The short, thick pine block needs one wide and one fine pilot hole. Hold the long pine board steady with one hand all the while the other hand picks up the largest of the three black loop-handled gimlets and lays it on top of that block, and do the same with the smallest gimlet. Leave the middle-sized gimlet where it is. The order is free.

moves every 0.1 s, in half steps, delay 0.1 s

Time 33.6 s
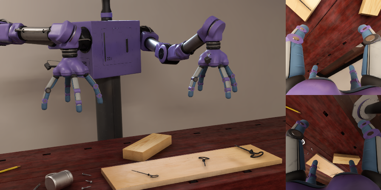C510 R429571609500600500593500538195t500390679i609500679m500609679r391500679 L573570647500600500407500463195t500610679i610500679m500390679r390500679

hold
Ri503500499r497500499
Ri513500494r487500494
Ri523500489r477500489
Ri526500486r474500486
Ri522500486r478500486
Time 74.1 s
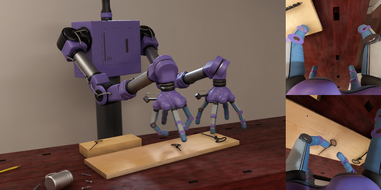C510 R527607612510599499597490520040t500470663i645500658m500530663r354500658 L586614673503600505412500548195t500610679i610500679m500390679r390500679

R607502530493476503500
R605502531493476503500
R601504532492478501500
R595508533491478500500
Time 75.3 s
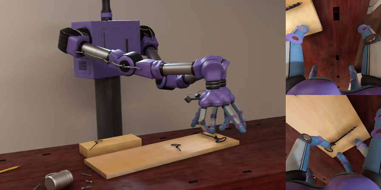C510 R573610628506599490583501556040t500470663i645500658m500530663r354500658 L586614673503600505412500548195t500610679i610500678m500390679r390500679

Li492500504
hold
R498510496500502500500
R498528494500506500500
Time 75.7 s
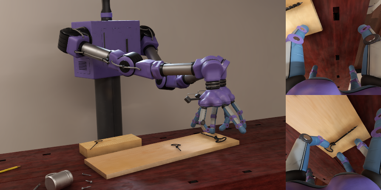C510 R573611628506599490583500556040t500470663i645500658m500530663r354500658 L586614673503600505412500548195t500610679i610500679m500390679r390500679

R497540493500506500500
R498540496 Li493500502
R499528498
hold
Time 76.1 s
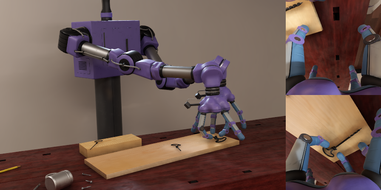C510 R572618627506599490585500553040t500470663i645500658m500530663r354500658 L586614673503600505412500548195t500610679i609500680m500390679r390500679

hold
hold
hold
R500502500t500505500m500495500 Li493500502
R500504500
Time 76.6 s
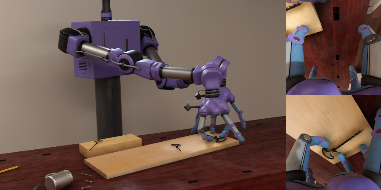C510 R572619626506599490585500553040t500470663i645500658m500530663r354500658 L586614673503600505412500548195t500610679i610500679m500390679r390500679

Rt500505500m500495500
R500504500t500505500m500495500
Rt500504500m500495500
Rt500504500
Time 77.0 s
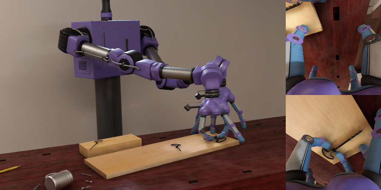C510 R572619626506599490585500553028t500476663i645500658m500524662r354500658 L586614673503600505412500548195t500610679i610500679m500390679r390500679

Rt500504500m500496500
Rt500504501m500496501
Rt500504501m500496501
Rt500504501m500496501
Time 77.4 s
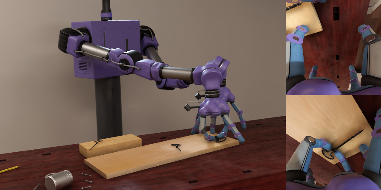C510 R572619626506599490585500553018t500481662i645500658m500519662r354500658 L586614673503600505412500548195t500610679i610500679m500390679r390500679

Rt500505500m500495500
Rt500500499m500499499
Rt500502498i497500502m500496497r502500501
Rt500503496i492500506m500493494r506500505 Li493501503
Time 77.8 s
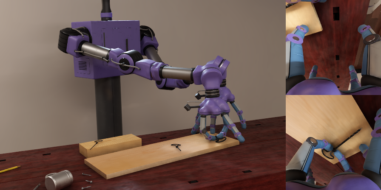C510 R572619626506599490585500553010t500486663i645500658m500516663r354500658 L586614673503600505412500548195t500610679i610500679m500390679r390500679

Rt500505497m500492495r508500506
R500490500i492500506m500494496r508500506
R499468498t500502499i492500506m500497499r508500506
R489454494501490502500i492500505m500499500r508500506
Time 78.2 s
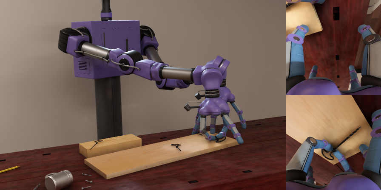C510 R572619627506599490585500553008t500486661i638500664m500514661r362500664 L587614673503600505412500548195t500610679i610500679m500390679r390500679

R470454487503476503500t500501499i493500505r508500505
R454464479504466505500i493500504m500498498r508500505
R447476479502464506500t500502498i494500504m500496497r507500504
R444486481502462506500t500503498i492500504m500495497r508500505 Li493500502
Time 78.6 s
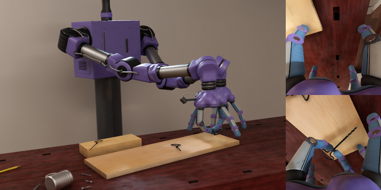C510 R567610624506599492576501565009t500486662i629500670m500514662r372500670 L586614673503600505412500548195t500610679i610500679m500390679r390500679

R442490482502462506500i493500504m500495497r508500504
R442492482501462506500t500504497i493500504m500494496r507500503
R443492483500462504500i494500503
R442494486499462503500t500505496r503500501
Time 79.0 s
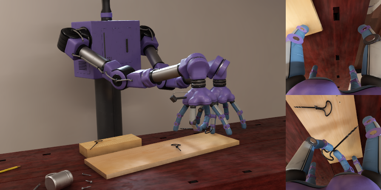C510 R555607620505600494555503583008t500486662i620500675m500513661r381500675 L586614673503600505412500548195t500610679i610500679m500390679r390500679

R439494485499462503500r502500501
R439496485498462501500i498500501
R439496485498462501500t500505497
R437496486497462499500
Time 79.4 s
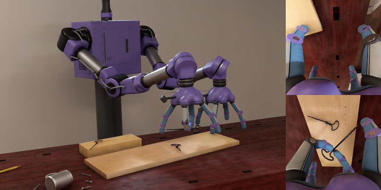C510 R542605618506600494529504596008t500486662i616500676m500513661r384500676 L586614673503600505412500548195t500610679i610500679m500390679r390500679

R438496488497462499500
R437500490497464499500
R435502491496464500500
R434504494496462500500
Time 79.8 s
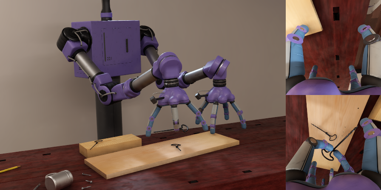C510 R529605615509599493502507600008t500486662i615500677m500514661r384500677 L586614673503600505412500548195t500610679i610500679m500390679r390500679

R432504495494462501500
R430506495494464501500
R431504497494464501500
R431502497494464501500
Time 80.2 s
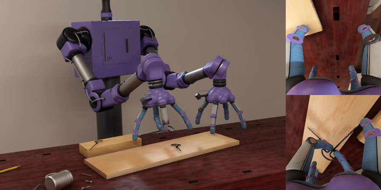C510 R514605614512599491474512596008t500486662i615500677m500514661r384500677 L586614673503600505412500548195t500610679i610500679m500390679r390500679

R430500500494462501500
R431498502493462499500
R431496502493464499500
R432496504494464501500t500506496m500494497
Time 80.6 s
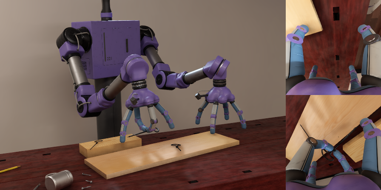C510 R499605614515598489449518584008t500486662i615500677m500514661r384500677 L586614673503600505412500548195t500610679i610500679m500390679r390500679

R431498506494464502500
R429500507495464504500
R427502508494464507500
R430506509496464511500
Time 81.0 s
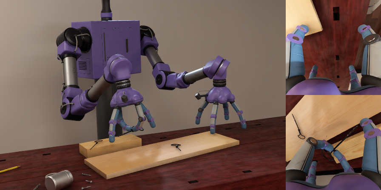C510 R484604615517598488428521566007t500487662i615500677m500514662r384500677 L586614673503600505412500548195t500610679i610500679m500390679r390500679

R430510511497466512500
R440518507501470513500
R454530505507478512500
R472536501512488512500
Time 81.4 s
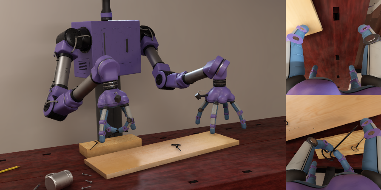C510 R470606618513599489412516545007t500487662i615500677m500514662r384500677 L586614673503600505412500548195t500610679i610500679m500390679r390500679

R489536500513494510500 L502510504
R500526500509498505500t500504496m500495497
R502512499t500503497i501500500m500498499 Li493500503
Rt500502498i504500498m500499500r496500498
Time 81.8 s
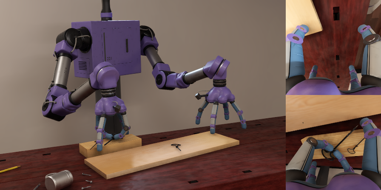C510 R466613618507600497409507540007t500487662i615500677m500514662r384500677 L587614673503600505412500548195t500610679i610500679m500390679r390500679

Ri507500497r494500497
Ri507500496m500498499r493500497 Li493499503
Ri504500498r496500498
R500502500t500501499i498500501m500499499r502500501
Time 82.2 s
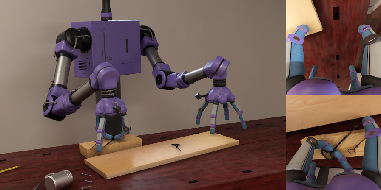C510 R466613618507600497409507540009t500487662i621500674m500515663r379500674 L587614673503600505412500548195t500610679i610500679m500390679r390500679

Rt500499500i495500502m500501500r505500502 Li493499502
Rt500496500m500503500
R502496499t500494500m500505500
R506476498497504497500t500482501i512500494m500517500r488500493
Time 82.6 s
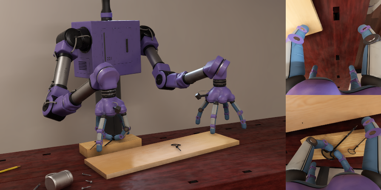C510 R466613618507600497409507540010t500486662i619500675m500516663r381500675 L587614673503600505412500548195t500610679i610500679m500390679r390500679

R513456494492510492500t500481506i516500491m500527513r484500491
R523442488493520488500t500466516i521500487m500535516r478500487
R535440485497528484500t500463515i517500488m500538514r484500489
R542442482500532480500t500459509i513500491m500538505r489500491
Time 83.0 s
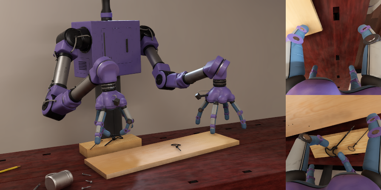C510 R469605617511599492413514547059t500462670i632500668m500541674r366500667 L587614673503600505412500548195t500610679i610500679m500390679r390500679

R545448483501532482500t500465502m500539501r495500496
R548458481501532482500t500462499i503500497m500539499
R551470482502534484500t500466499i501500499m500528500
R552484484504534485500t500479499m500521499r495500496
